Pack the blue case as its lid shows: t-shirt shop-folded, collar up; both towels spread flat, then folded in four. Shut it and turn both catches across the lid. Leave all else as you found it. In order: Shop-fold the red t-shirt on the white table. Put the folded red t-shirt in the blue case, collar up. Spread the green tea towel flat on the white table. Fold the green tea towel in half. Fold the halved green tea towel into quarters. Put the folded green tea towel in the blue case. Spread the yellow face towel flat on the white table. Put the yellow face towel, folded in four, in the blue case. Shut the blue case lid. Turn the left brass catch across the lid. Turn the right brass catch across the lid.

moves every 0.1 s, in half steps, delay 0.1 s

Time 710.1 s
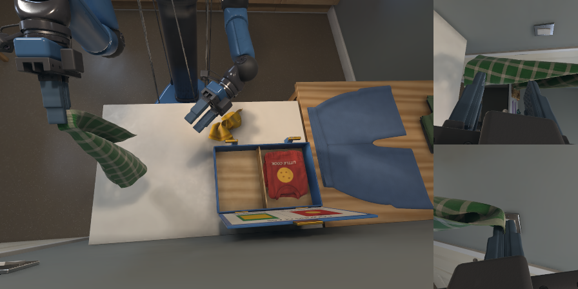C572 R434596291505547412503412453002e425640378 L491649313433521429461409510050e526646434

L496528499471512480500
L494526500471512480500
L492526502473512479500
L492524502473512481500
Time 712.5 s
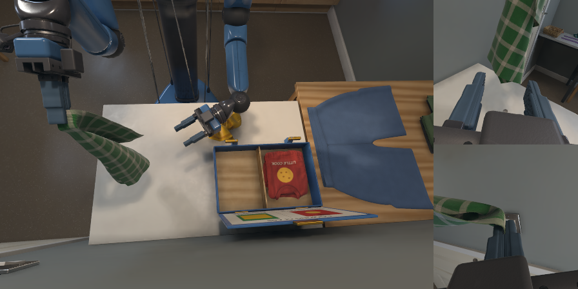C572 R434596291505547412503412453002e425640378 L480671312415510448447498585050e527647421

hold
hold
hold
hold
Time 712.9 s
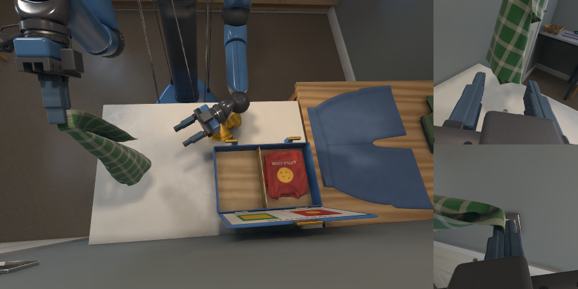C572 R434596291505547412503412453002e425640378 L480671312415511448448500585050e527647421

hold
hold
hold
hold
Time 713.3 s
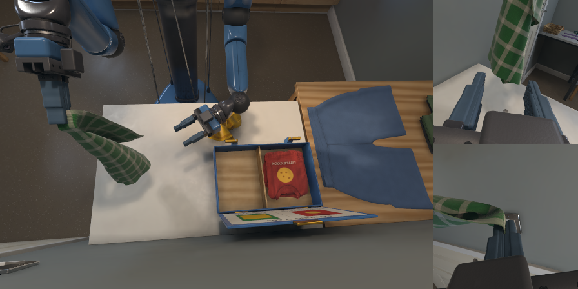C572 R434596291505547412503412453002e425640378 L480671312415511448448500585050e527647421

hold
hold
hold
hold
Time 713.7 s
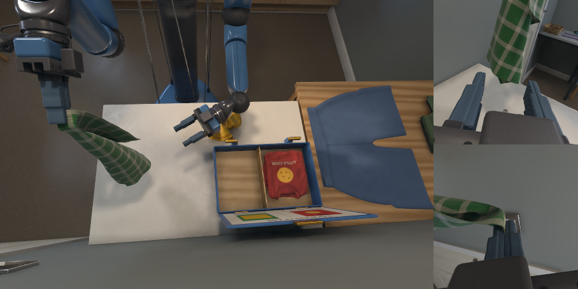C572 R434596291505547412503412453002e425640378 L480671312415511448448500585050e527647421

hold
hold
hold
hold
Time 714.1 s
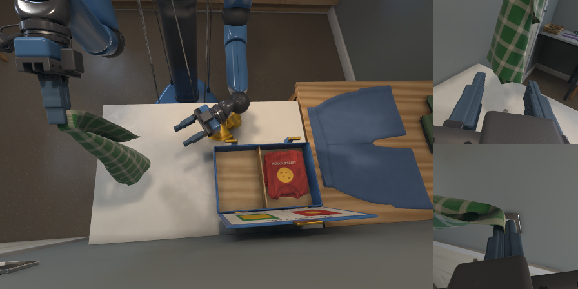C572 R434596291505547412503412453002e425640378 L480671312415511448448500585050e527647421

hold
hold
hold
hold
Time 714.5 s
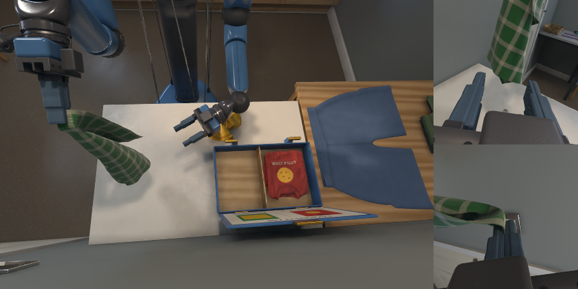C572 R434596291505547412503412453002e425640378 L480671312415511448448500585050e527647421

hold
hold
hold
hold
hold
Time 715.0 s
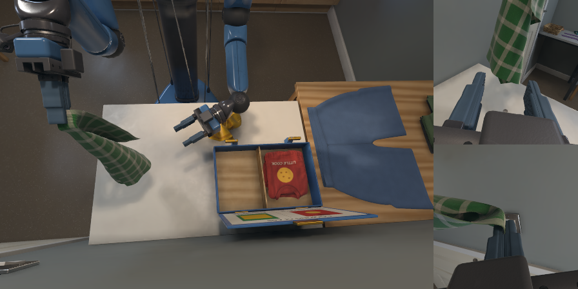C572 R434596291505547412503412453002e425640378 L480671312415511448448500585050e527647421

hold
hold
hold
hold
L495490497501506497474
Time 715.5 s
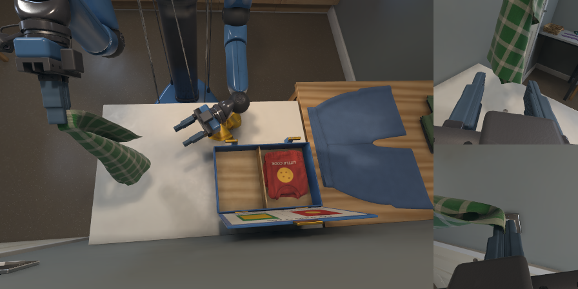C572 R434596291505547412503412453002e425640378 L480671312415511448448500585050e527647421

L487478493501512496500
L482466491502516493500
L478460490504520492500
L473452487503524491500
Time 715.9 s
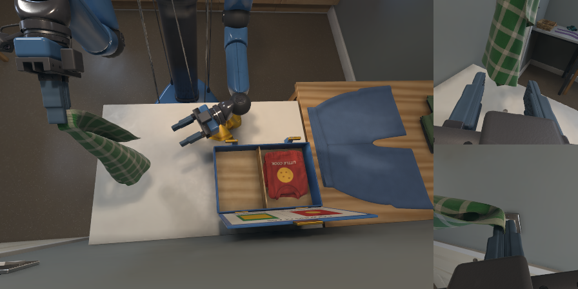C572 R434596291505547412503412453002e425640378 L478667311412514455454501589050e527647417

L471450488503526491500
L473448487503526491500
L473448487503524489500
L475450487503524489500
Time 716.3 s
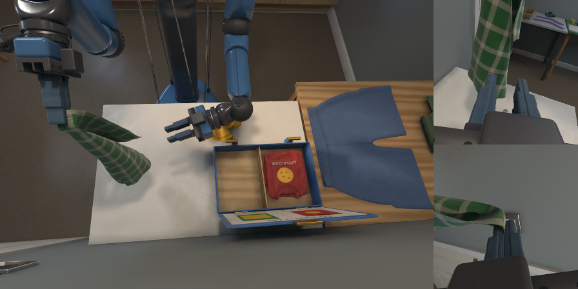C572 R434596291505547412503412453002e425640378 L472656309406521472472501596024e527646405

L477454488503522491500
L482464491503518495500
L486474496501514496500
L493484498
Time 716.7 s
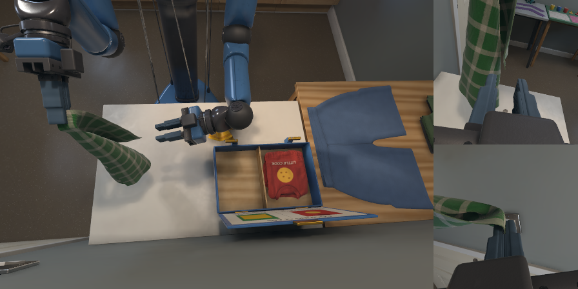C572 R434596291505547412503412453002e425640378 L467647306405528488488500599024e526643392

hold
L501498502500500500500
hold
L500500500500500500496
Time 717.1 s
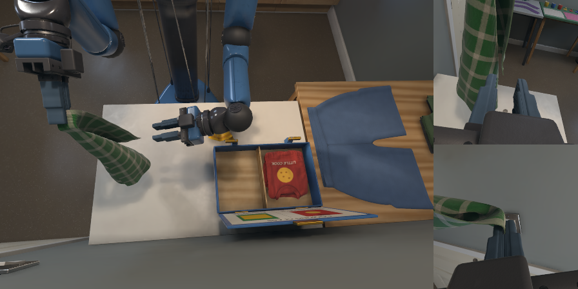C572 R434596291505547412503412453002e425640378 L466645306405529491491500600024e526642389

L497502497500504500500
L492504494500508500500
L487506493500512500500
L484506495500516500500
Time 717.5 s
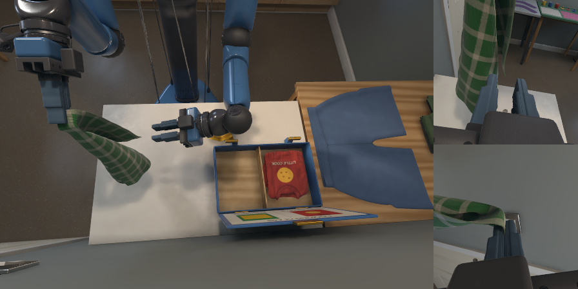C572 R434596291505547412503412453002e425640378 L465645305405529494494500600020e525641387

L480506498500520500500
L479506498500520500500
L477508499500512500500
L475508500
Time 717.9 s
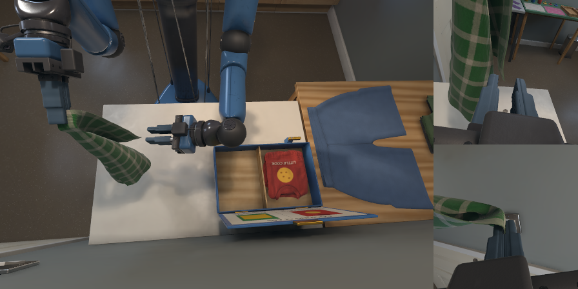C572 R434596291505547412503412453002e425640378 L461647304405529507508500600020e524638379

L473508502500502500500
L474508504
L476506503
L478506503
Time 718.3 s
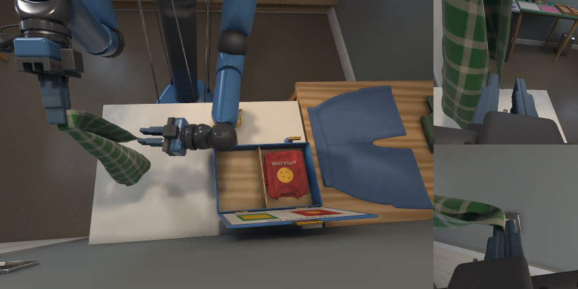C572 R434596291505547412503412453002e425640378 L455649304405529510510500599020e522637377

L482506503
L487504504
hold
hold
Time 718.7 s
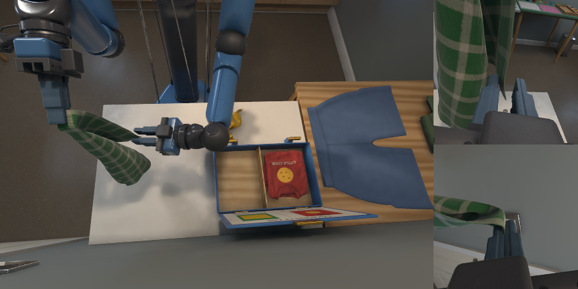C572 R434596291505547412503412453002e425640378 L451650305405529510510500599020e520637378

hold
hold
L500500500500500500480
hold
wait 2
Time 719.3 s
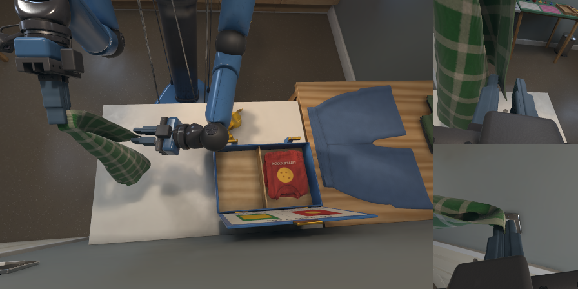C572 R434596291505547412503412453002e425640378 L451650305405529510510500599020e520637378

L501498502
hold
hold
hold
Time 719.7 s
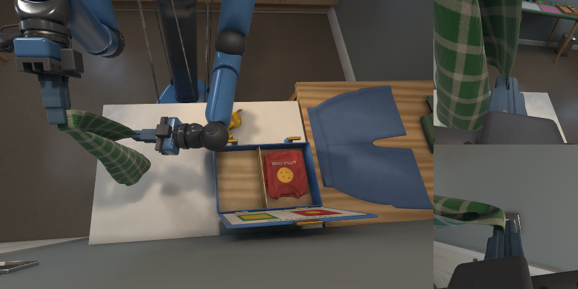C572 R434596291505547412503412453002e425640378 L451650305405529510510500599002e520637378

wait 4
R498502501 L504498501497496497500
R498504501 L510496499493494492500
R498506501502498499500 L516494499493494490500
R496508501 L518492498490494488500
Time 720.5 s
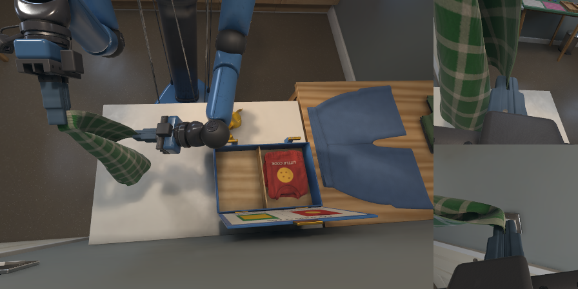C572 R434597291505547412503412453002e425640379 L452650305406532507508502600002e521638380

R496510499502498499500 L520492498489492485500
R496512499502498499500 L522490497488490483500
R496514499502498499500 L524488497486488483500
R496516499504498499500 L526488496484488482500
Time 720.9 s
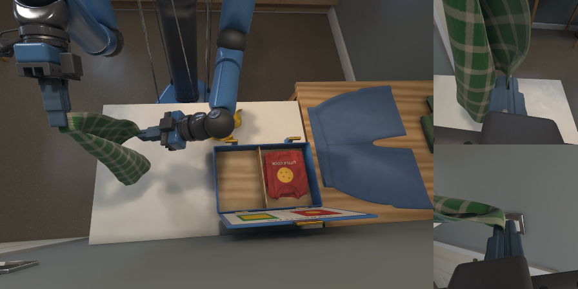C572 R433599290507549413503413451002e424640380 L457648304410543498502510600002e522639383

R496518499504496499500 L528486495483488480500
R496518499504496499500 L530486495483486478500
R495518497 L530486495482486476500
R497518497504498499500 L529482493480486477500
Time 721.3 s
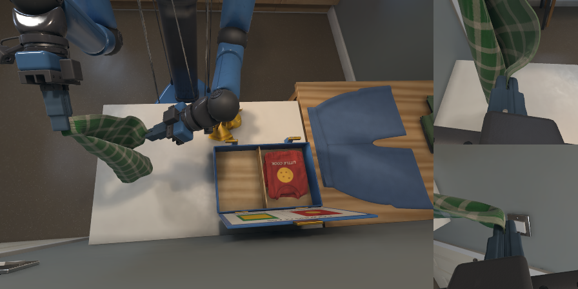C572 R432603290509551414503414449002e423641382 L463645303418554484495522597002e522641387

R499520498504496499500 L531482492480486477500
R499522498504496499500 L531482492480484475500
R499522498504498499500 L531480490480484475500
R501520497504498499500 L529478491480484477500
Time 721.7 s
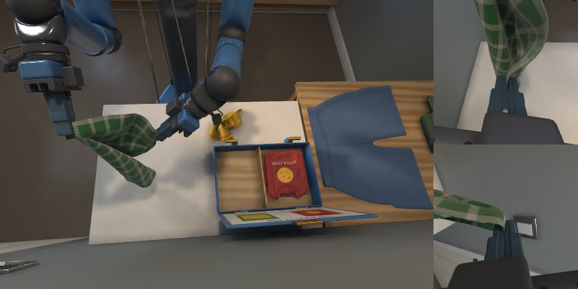C572 R432608289512553416503415447002e422642384 L470641302432565466490538592002e522642390

R501522497504496499500 L528478489482486476500
R501524497506496498500 L529476487482486476500
R499522498 L529476485480486477500
R501520497504498499500 L527476485480486477500
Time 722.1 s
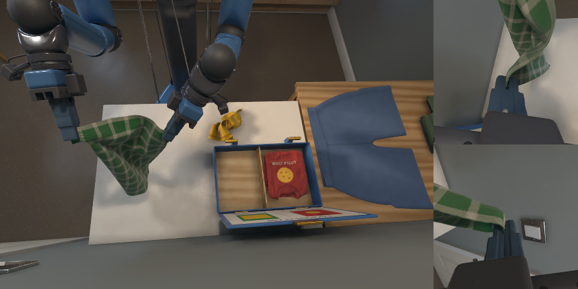C572 R432613289514556418504417444002e421643386 L476636299449570450488553584002e521642391

R501520497504498499500 L525476486483486478500
R501520497504498499500 L522476485483486480500
R501518497504498499500 L522478485483486480500
R501518497504498499500 L521478485486488481500
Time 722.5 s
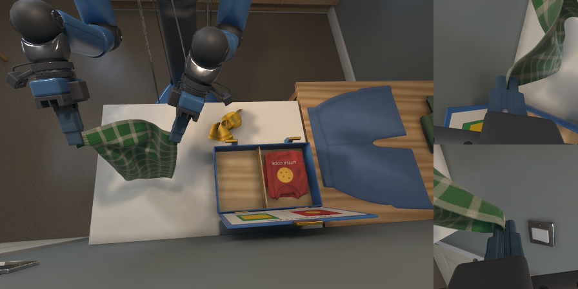C572 R432617288516558420504419442002e421643388 L482631296466569436490565575002e519642392

R499516498504498499500 L517480486486490483500
R499514498 L515482487486490483500
R499514498502498499500 L513484488489492485500
R502512499504498499500 L512484490490494488500
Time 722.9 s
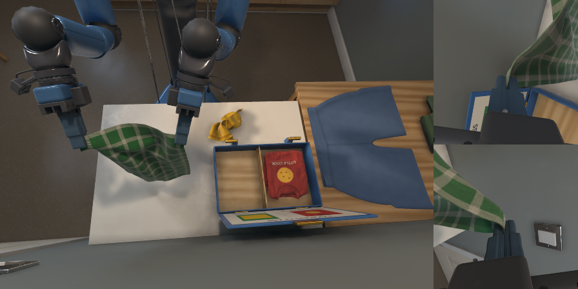C572 R432621287517560422504420440002e420644389 L486627293481565426493574567002e517642391

R502510499 L510486493491494490500
R500506500 L508490493493494492500
R500504500 L505494494
R500500500 L501496497497498499500
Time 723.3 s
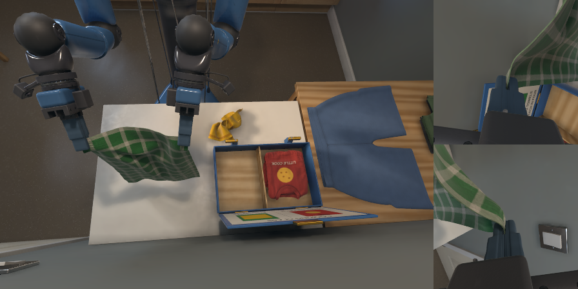C572 R432623287518561423504421439002e420644389 L488624291490561422496578562002e516642391

hold
L499500503
hold
hold
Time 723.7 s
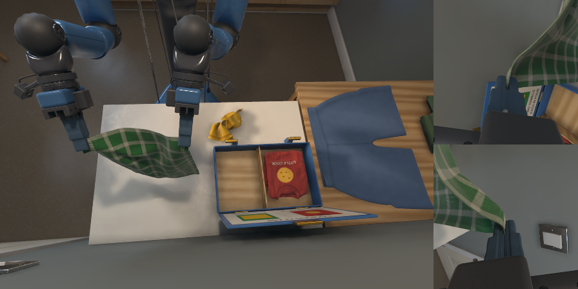C572 R432624287518561423504421439002e420644389 L488624290491561421496579561002e516642391

hold
hold
hold
hold
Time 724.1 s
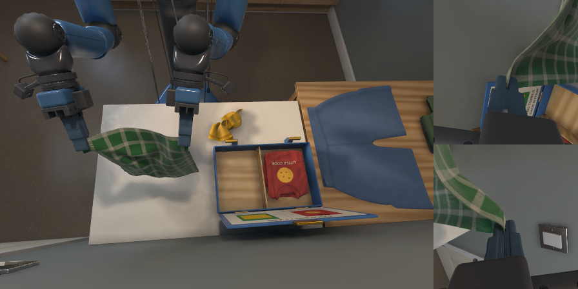C572 R432624287518561423504421439002e420644389 L488624290491561421496579561002e516642391

hold
hold
hold
hold
